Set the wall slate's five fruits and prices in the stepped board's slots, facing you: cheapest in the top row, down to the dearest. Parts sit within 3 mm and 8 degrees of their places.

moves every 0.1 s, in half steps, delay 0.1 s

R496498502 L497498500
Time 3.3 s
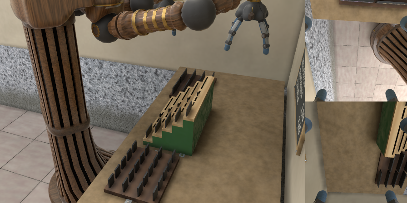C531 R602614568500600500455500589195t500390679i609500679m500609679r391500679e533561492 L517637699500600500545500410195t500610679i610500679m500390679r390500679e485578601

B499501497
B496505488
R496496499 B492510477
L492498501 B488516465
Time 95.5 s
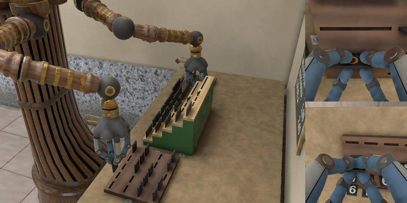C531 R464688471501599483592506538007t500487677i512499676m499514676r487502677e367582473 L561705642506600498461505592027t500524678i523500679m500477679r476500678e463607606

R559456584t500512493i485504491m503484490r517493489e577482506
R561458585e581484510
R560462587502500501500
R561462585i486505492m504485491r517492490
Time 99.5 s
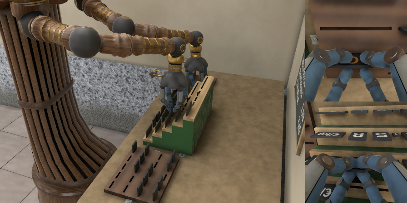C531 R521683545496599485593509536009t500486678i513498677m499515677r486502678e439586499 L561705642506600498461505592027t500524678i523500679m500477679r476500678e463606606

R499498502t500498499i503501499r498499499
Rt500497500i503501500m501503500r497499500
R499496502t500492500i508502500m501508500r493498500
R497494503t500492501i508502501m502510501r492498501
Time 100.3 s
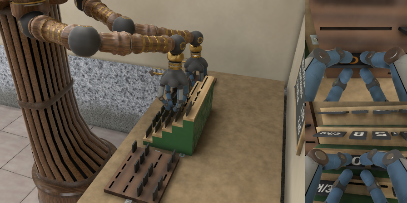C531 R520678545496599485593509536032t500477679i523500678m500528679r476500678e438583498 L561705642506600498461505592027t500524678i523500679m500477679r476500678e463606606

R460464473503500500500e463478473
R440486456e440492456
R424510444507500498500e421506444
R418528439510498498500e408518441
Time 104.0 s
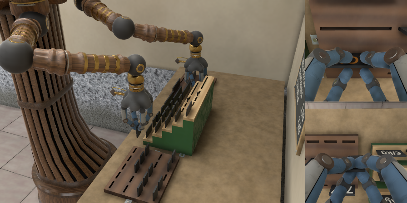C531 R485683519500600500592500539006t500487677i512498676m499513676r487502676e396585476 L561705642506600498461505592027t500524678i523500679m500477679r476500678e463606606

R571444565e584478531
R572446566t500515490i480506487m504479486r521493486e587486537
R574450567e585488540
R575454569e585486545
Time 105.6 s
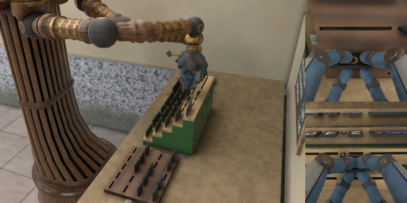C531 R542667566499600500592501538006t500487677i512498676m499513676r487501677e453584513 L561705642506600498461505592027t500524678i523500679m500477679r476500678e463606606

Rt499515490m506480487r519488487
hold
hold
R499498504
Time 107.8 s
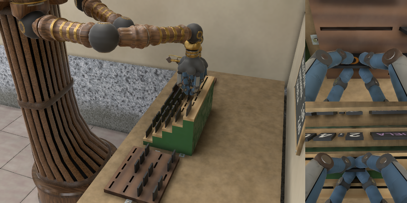C531 R542673567500600499593500538010t500485678i513497677m498514677r486502678e453586514 L561706641506600498461505592020t500520679i519500679m500480679r480500679e462607606

Rt500498499i502501499m501502499r498499499 Lt500496500i496500500m500505500
Rt500498499i503501499m501502499r498499499 Lt500496500r505500500
Rt500493500i508502501m501507501r493498501 L497500503t500498498i495500497m500505497r504500497
R499496502t500492501i510503502m502509502r491498502 Lt500491494i484499490m500515491r515500491
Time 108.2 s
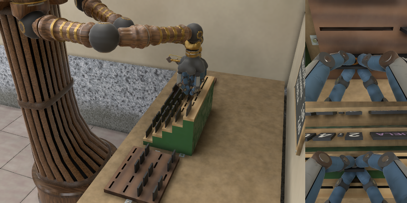C531 R542673567500600499593500538015t500482677i516498676m499517676r483501677e453587514 L561706641506600498461505592013t500517679i516501679m500484679r484500679e463607606

R499490502t500495501i507502502m501507502r493499502e506492508 Lt500485490i475499483m500524484r523500484
R497478503t500498501r497500501e506488508 L499496502t500483489i474499482m501525483r524501484
R493466499i501500501r499500501e502490501 L500488503t500480487i470498478m502529478r528502479
R487456491e492482493 L500476503t500479486i470497477m503531477r530502478
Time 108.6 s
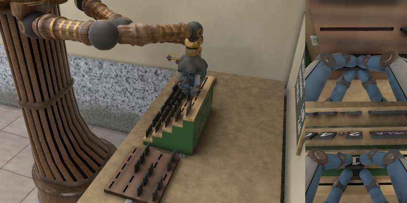C531 R542669567500600499593500538027t500476678i523500678m500523678r476500679e453584513 L561705641506600498461505592006t500514676i511502676m498488676r487499676e462607606

R474456475 L499458502i469497477m503531476r531503477
R456464453 L497440500t500479486i470496477e500470497
R442476436 L497420492e498456496
R435490422 L494406479t500480486m503531477r530504478e491450492
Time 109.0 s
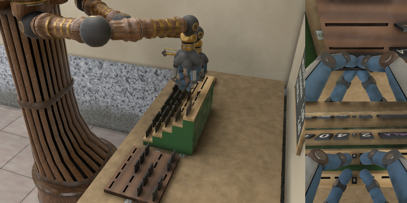C531 R533661557500600499593500538028t500476678i524500679m500523678r476500679e444578504 L561693641507600497461505592006t500513676i511502676m498488676r487498676e461599604

R436502418 L492402461i470496478e482452487
R439510418500498503500e470506471 L488408444e478458486
R442514417e437514453 L486418432e476462485
R445516414e432520451 L486430422500500503500i471495478m504530477r529505478e473470485
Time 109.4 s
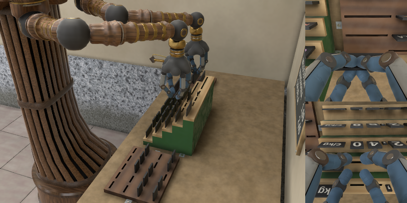C531 R520663539499600499592501538028t500476678i524500679m500523678r476500679e428578492 L558674629507600498461505592006t500513676i511502676m498488676r487498676e454589600

R447518411e433518455 L484440412500500503500e475474489
R450526414500500500500e439520463 L481452406500500503500e479486490
R455528415e441520467 L482464402500500503500e481492491
R457530415e446520471 L482480399500500503500i470494478r530506478e484500494
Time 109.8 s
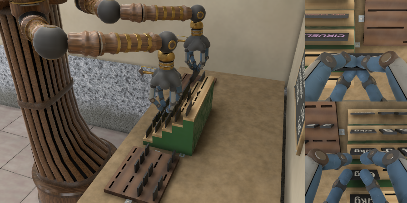C531 R509669519500600500592500539028t500476678i524500679m500523678r476500679e412581482 L554663608505600499461503592006t500513676i511502676m498488676r487499676e447584597

R460532412500498500500e449522476 L483496410500500503500e494508495
R463534412e452526479 L486516432e495518496
R464538413e458530482 L490526457e498520499
R469542414e465530485 L496526480i471493478m505530477r529507478e506516502
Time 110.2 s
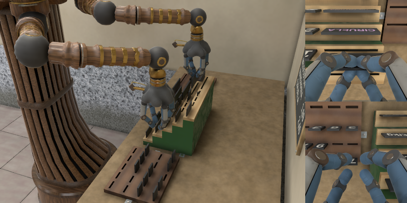C531 R501677499500600500592500540028t500476678i524500679m500523678r476500679e400586477 L551665592503600500460502592006t500513676i511502676m498488676r487499676e445587596

R473548415e472536489 L498518499
R476552418e478540492
R481558425e486538495 L499500504
R485566439
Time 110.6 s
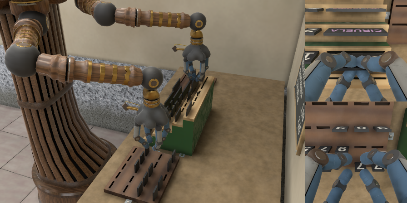C531 R495689481500600501592500540028t500476678i524500679m500523678r476500679e394593475 L551668591503600499460502592006t500513676i511502676m498488676r487499676e445587596

R492566461
R496558483 Lt499480486i471492478m506530477r529508478
R498548499
R499532504e514520505
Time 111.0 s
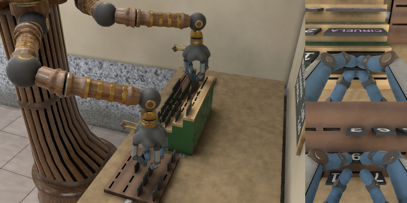C531 R494703475500600501592500539028t500476678i524500679m500523678r476500679e394601475 L552668591503600499461502592006t500513676i511502676m499488676r487499676e445587596

R499518504
Lt499480486i471491478m507530477r529509478
hold
hold
R497498503 L497500500
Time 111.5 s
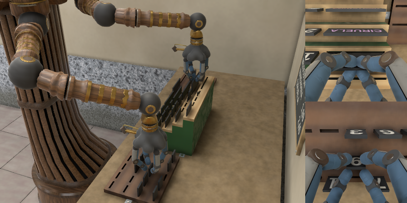C531 R494705475500600500592500539028t500476678i524500679m500523678r476500679e395602476 L551668591503600499461502592006t500513676i511502676m499488676r487499676e445587596

L497504497503500500500
L497506497t499479486i471490478r529510478
L498508499
L499510502
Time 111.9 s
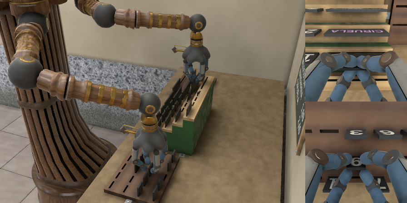C531 R494705475500600500592500539028t500476678i524500679m500523678r476500679e394602476 L551669590503600500461501592006t500513676i511502676m499488676r487499676e445589596

L497510503
L497508503
L499508502t499480485i471489478m508530477r529511478
L499508502t499480485
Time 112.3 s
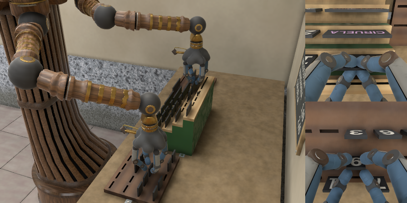C531 R494705475500600500592500539028t500476678i524500679m500523678r476500679e394602476 L551672590503600500461501592006t500513676i511502676m499488676r487499676e445590596

Lt499480486r529512479
Lt499479486m508531477r529512478
Lt499479485i470489477m508531476r530512477
Lt499479485i470488477
Rt500503501i497500500m500498501r504500500 Lt499485490i477493484m504523484r523508484
R500500503t500504501i495500500m500496501r506500500 Lt500495497i493497496m502507496r507503496
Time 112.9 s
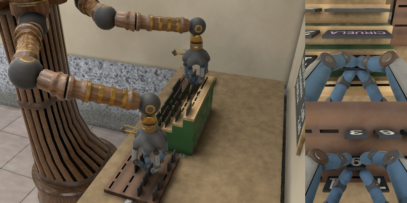C531 R494705475500600500592500539027t500477679i524500679m500523679r477500679e394602476 L551673590503600500461501592006t500513676i511502676m498488676r487499676e445591596

R500502503t500505500i495500500 L497498503t500501500i501500500m500499500r499500500
R499502504t500506500i495500500m500494500r506500500 Lt500501500i501500500m500499500r499500500
R497502503t500505500i495500500m500494500 L499498504t500502500i502500500m501499500r499501500
R499500502t500508496i489500494m500488494r512500494 Lt500502500i502499500m501498500r498501500
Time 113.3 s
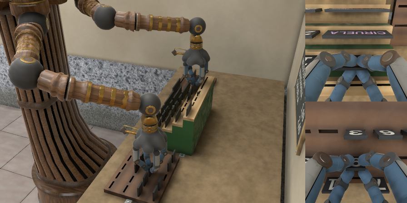C531 R494706475500600500592500539015t500483679i518500679m500518680r483500680e395603476 L551672590503600500461501592011t500516676i513503677m498485677r485498676e445591596

Rt500514491i479500487m500479487r522500486 Lt500504499i504499499m501497499r497501499
Rt500512492i482500489m500482489r519499488 L499496502m501496499r496501499
Rt500509495i488502493m502487493r515498491 L499492502i503499500
Rt500512493i483503490m502482489r520497487 L497482503t500500501i504499501m500497501r498500501
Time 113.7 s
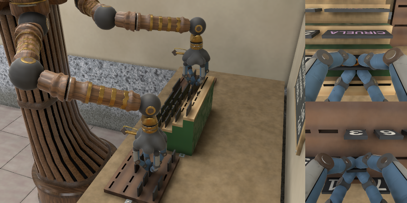C531 R495707475500600500592500539007t500487677i513498676m499513677r486502677e395603476 L551672590503600500461501592018t500519675i517502676m499482676r482499675e445591596

R497492503t500514492i482503489m502480487r523497486 L498472506t500502502i505499502m501496502r497501502
R497480503r522496486 L498462511t500503502i505499502m501496502r496501502
R499466504t500513492i483504489m502481488 L500456524t500504502i504499502m501496502r496501502e509478505
R499448504 L503464551i503499502e515478508
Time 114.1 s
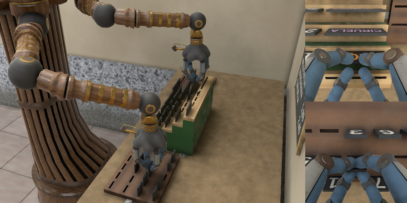C531 R495703475500600500592500539007t500487677i512498676m499513677r487502677e394601475 L551665592503600500461501592024t500522677i522501678m500478678r478500677e444587596

R499434510t500512492i484504490m502483489r520495487 L507480578e516488509
R502426531t500512493i485505491r519495488 L508496594t500501501r499500501e521498510
R508420555 L508508603i501500500e525506511
R511426573 L508518606501500498500e529512512
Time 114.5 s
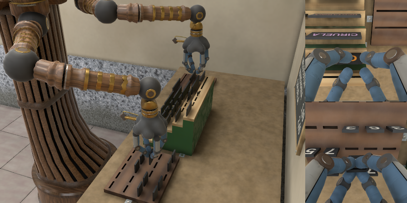C531 R495688481500600500592500539007t500487677i512498676m499513677r487502677e394592475 L553663611503600500461502592027t500524679i523500679m500477678r476500679e448584597

R517432584m503483490r520494488 L508524603500500497500e531514514
R523440589 L508528600e534514516
R530444590i486506491m503484490r519493488 L508530600e537516519
R533450593e557478520 L508534597498500499500e543518524
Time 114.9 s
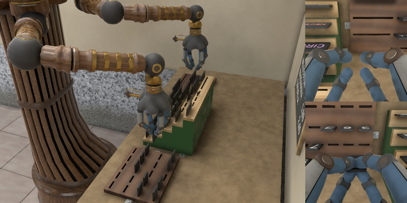C531 R501674500500600499592500539007t500487677i512498676m499513677r487501678e400584477 L556669633505600499461503592027t500524679i524500679m500477678r476500679e454586600

R537454594t499511493i487506492m503485490r518492488e563478526 L508536597e541520523
R542458592m503485491e567482530 L508536597e546522527
R543462594502502501500t499511493e572488533 L505542597500500497500e546526530
R549464590i487507492e573492538 L506544596e549528529
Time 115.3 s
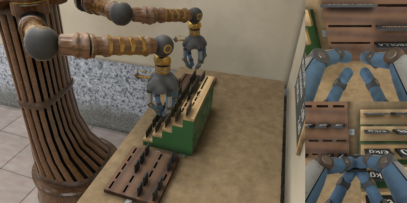C531 R510666520500600500592500539007t500486677i513498676m499513677r487501677e414579483 L558678654506600498461504592027t500524679i524500679m500477678r476500679e464590606

R554470590t499512492i486507491m503484490r519492487e577492543 L506544593e552532535
R558478588 L508548592e552534540
R561484588i485507491m503483490r520491487 L507552589
R564494585t499514492i484507490m504482489r522491486 L505556582498500499500
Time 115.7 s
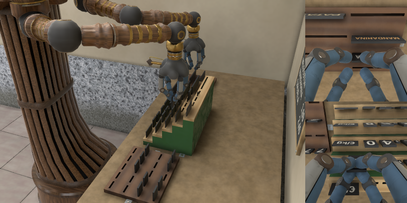C531 R523661538499600500592501538007t500487677i512498676m499513677r487501677e430578493 L560689673506600498461504592027t500524679i524500679m500477678r476500679e474597614

R563506577t499515491i482507489m504480487r523491484e576514559 L503558569
R551522558t499515491r524491484 L502556544
R534530537t499515491i482508489r524490484 L500548521e514532517
R514532517t499515491i483508489r523490484 L498536506e506524511
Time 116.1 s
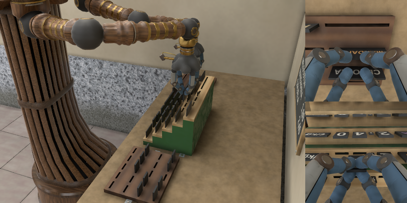C531 R535665551499600500592501538007t500487677i512498676m499513677r487501677e443581503 L562702683506600497461505592027t500524679i524500679m500477678r476500679e480604620

R502522504t499514491m504481488r523490485 L497522500e503516505
R497512500 L497510500
Rt499514491i484508490m504482488r522489485
Rt499513492m504482489
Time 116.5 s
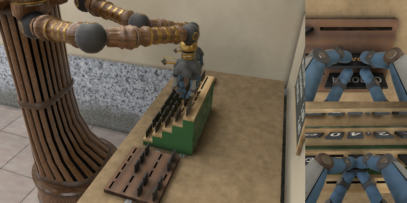C531 R536669551499600500592500538007t500487677i512499676m499513677r487501677e444583504 L561705683506600497461505592027t500524679i524500679m500477678r476500679e480606620

L497500503
hold
Rt499513492i485509491r521488486
R499500502
R499504502500500497500t499513492m505483490
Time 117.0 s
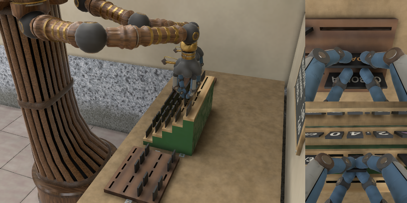C531 R536669552500600500592500538007t500487677i512499676m499513677r487501677e444583504 L561705683506600497461505592027t500524679i524500679m500477678r476500679e480606620

R499506502t499513492
R499508502t499513492i485510491
R499508502t499513492
R497510503t499513492
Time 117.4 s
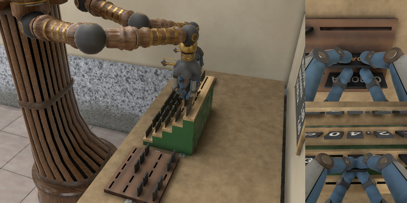C531 R536670551501600500592499538007t500487677i512499676m499513677r487501677e444584503 L561705683507600497461505592027t500524679i524500679m500477678r476500679e480606620

R497510503t499513492i486510491
R497510503t499513492m505484490
R497506503t498513492r520488486
Rt498513492
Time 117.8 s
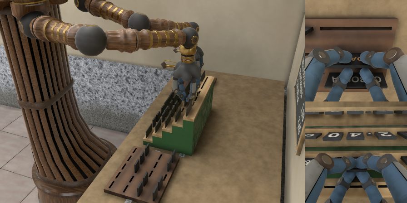C531 R536673551501600500592499538007t500487677i512499676m499513677r487501677e444586503 L561705683506600497461505592027t500524679i524500679m500477678r476500679e480606620

Rt498513492
Rt498513492
Rt498512493i486508492m504484491r520491487
Rt499506497i494504497m503492496r510496495
R499498502t500499500i500501500m500500501r500499500
Ri501500500m500501500r499500500
R499498504t500498500i502501500m500502500r499499500
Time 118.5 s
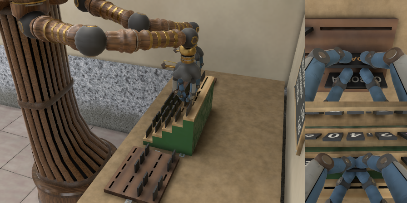C531 R536673551501600500592499538009t500485678i513498677m498514678r486501678e444586503 L561705683507600497461505592027t500524679i524500679m500477678r476500679e480606620

Rt500498499i502501499m501502499r498499499
Rt500497499i504501499m501503499r497499499
R499496502t500493500i508502501m502508500r492499500
Rt500493501i509502502m502508501r491499501
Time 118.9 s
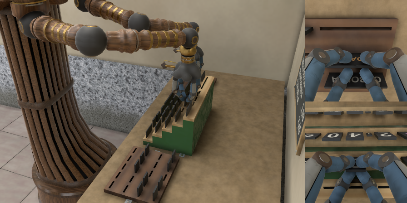C531 R536673551501600500592499538014t500482677i516498676m498516677r483501677e444586503 L561705683506600497461505592027t500524679i524500679m500477678r476500679e480606620

R497488503t500495502i506501503m501506502r494499502
R497476503m500505502
R496464499i501500501e502478504
R493454496m500501500
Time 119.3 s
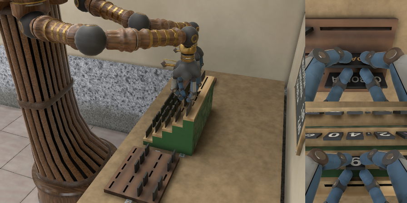C531 R536670551501600500592499538028t500476679i523500679m500523679r476500679e443583503 L561705683506600497461505592027t500524679i524500679m500477678r476500679e480606620

R480456480
R462474459
R446490437499500502500
R435504422497500500500e440498453
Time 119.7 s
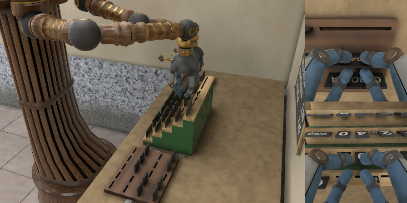C531 R530663545501600500592499538028t500476679i523500679m500524678r476500679e435579496 L561705684506600497461505592027t500524679i524500679m500477678r476500679e480606620

R433512415497500500500e435496453
R436516412496500502500e436502457
R440520413494500500500e439506463
R443524413494500500500e440508466 L500500503
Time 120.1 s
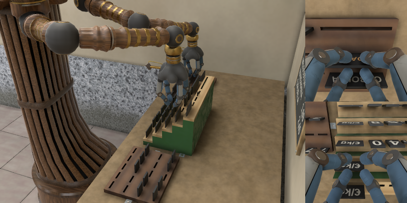C531 R516666526501600497592500538028t500476679i523500679m500524678r476500679e418578486 L561705683507600497461505592027t500524679i524500679m500477678r476500679e480606620

R444526412493500502500e446512471
R449528410492500501500e446512474
R450530411492500501500e450512478
R453530408492500501500e455508482
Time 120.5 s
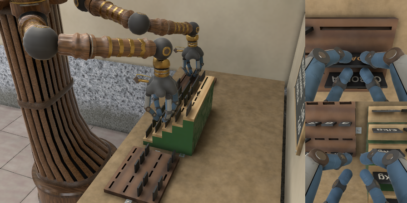C531 R504672506501600492592502539028t500476679i523500679m500524678r476500679e404580479 L561705683506600497461505592027t500524679i524500679m500477678r476500679e481606620

R456532408492500501500e456514483
R458532408492500501500e459514486
R460536406492500501500e461518487
R463538406493500499500e465524488
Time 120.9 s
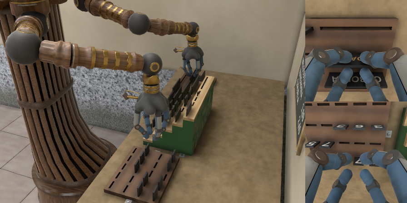C531 R495680485500599487592505539028t500476679i523500679m500524678r476500679e393582476 L561705683506600497461505592027t500524679i524500679m500477678r476500679e481606620

R467540407494500500500e471528491
R468542409496500499500e480528493
R473546410496500499500
R479550415
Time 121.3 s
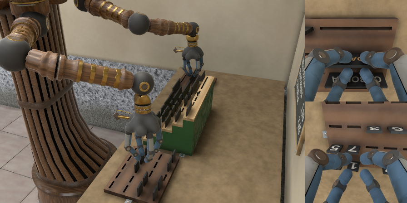C531 R487689464500599484592506538028t500476679i523500679m500524678r476500679e387588474 L561705683506600497461505592027t500524679i524500679m500477678r476500679e481606620

R484554436
R490552462
R496544486e519528503
R500532500e513520503
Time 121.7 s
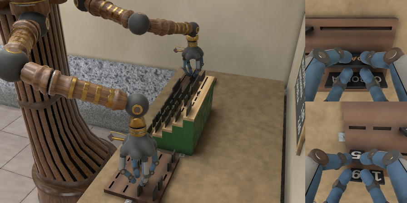C531 R484702451500599484592506538028t500476679i524500679m500524678r476500679e386596474 L561705683507600497461505592027t500524679i524500679m500477678r476500679e481606620

R499516502e509516502
R497504503
hold
hold
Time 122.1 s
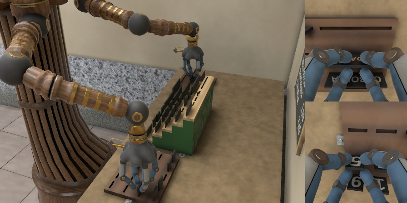C531 R484705451501599483592506539028t500476679i524500679m500524678r476500679e386597474 L561705683507600497461505592027t500524679i524500679m500477678r476500679e481606620

R500498503i499500500r501500500
R500500503t500505500i495500500m500495501r506500500
R500502503m500491501
R500502503t500505500i495500500m500495500r506500499
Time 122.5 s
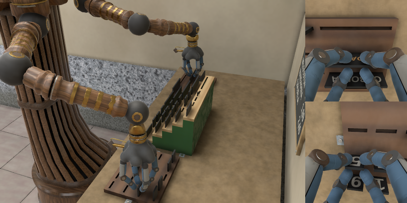C531 R485706451501599483592506538022t500480679i521500679m500521680r479500680e387598474 L561705683506600497461505592027t500524679i524500679m500477678r476500679e481606620

R497502503t500505500i494500500m500494499r506500499
R497500503t500503498i495500497m500494496r506500497
Rt500511493i483500490m500482490r517500490
Rt500519488i473500481m500472481r528500481
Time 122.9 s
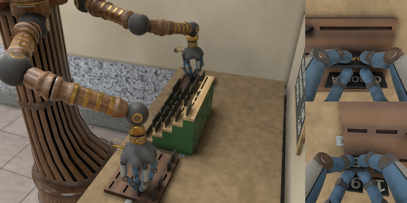C531 R485706451501599483592506538011t500484677i515499677m499514677r485501677e387598474 L561705683507600497461505592027t500524679i524500679m500477678r476500679e481606620

Rt500520487i471501480m501471480r529499480
Rt500522486i470504478m502469477r531498477
R499492502m502469477r531497477
R499482502i472505479
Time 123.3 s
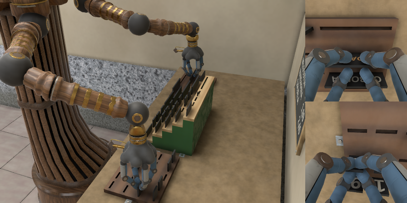C531 R485706451501599483592506538006t500487676i512497675m499512676r488502676e387598474 L561705683506600497461505592027t500524679i524500679m500477678r476500679e481606620

R499468504t500520487i473505480r530496478
R499448504i473505481m502470478
R500434506e504464501
R507432519t500519487i474506481m502471479r529495479
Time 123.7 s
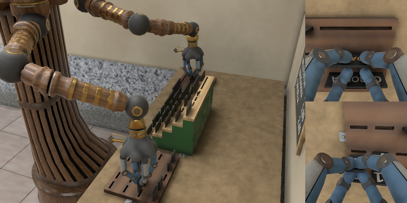C531 R485696451501599483592506538006t500487676i512497676m499512676r488502676e385592473 L561705683507600497461505592027t500524679i524500679m500477678r476500679e481606620

R518432537
R530434560t500518488i475506482m502472480r528494480
R536438577e543468511
R541442587i475507483e553466515
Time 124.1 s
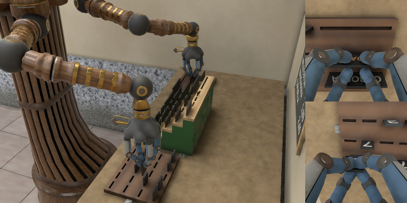C531 R491683463501598483592506538006t500487676i512497676m499512676r488502676e389584475 L561705683506600497461505592027t500524679i524500679m500477678r476500679e481606620

R543446591e556470517
R541448589500502503500
R543450591i476508483m503472480r528493480
R544454592e564484524
